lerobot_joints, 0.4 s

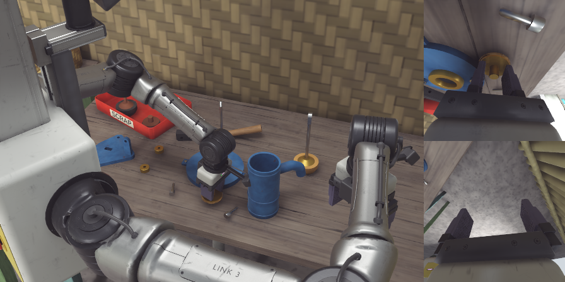R joints 103 71 -93 109 97 -98 39, 461 -401 357, 0 0 -100, 0 -100 0, 94. L joints 75 22 -109 91 74 -76 0, 483 99 36, -4 15 -99, -96 -27 0, 34. Torso joints 310. Base. Camera -156 -812 1083, 46 64 -62, 80 -60 -4
{"right_j1.pos": 103.2, "right_j2.pos": 70.6, "right_j3.pos": -92.5, "right_j4.pos": 108.8, "right_j5.pos": 97.3, "right_j6.pos": -98.0, "right_j7.pos": 38.6, "right_grip.pos": 100, "left_j1.pos": 74.7, "left_j2.pos": 22.5, "left_j3.pos": -108.6, "left_j4.pos": 91.4, "left_j5.pos": 73.9, "left_j6.pos": -75.5, "left_j7.pos": 0.4, "left_grip.pos": 36, "t1.pos": 309.6, "forward.pos": 0.0, "left.pos": 0.0, "turn_left.pos": 0.0}

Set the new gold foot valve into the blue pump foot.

{"right_j1.pos": 103.2, "right_j2.pos": 70.6, "right_j3.pos": -92.5, "right_j4.pos": 108.8, "right_j5.pos": 97.3, "right_j6.pos": -98.0, "right_j7.pos": 38.6, "right_grip.pos": 100, "left_j1.pos": 74.7, "left_j2.pos": 22.5, "left_j3.pos": -108.6, "left_j4.pos": 91.4, "left_j5.pos": 73.9, "left_j6.pos": -75.5, "left_j7.pos": 0.4, "left_grip.pos": 9, "t1.pos": 309.6, "forward.pos": 0.0, "left.pos": 0.0, "turn_left.pos": 0.0}
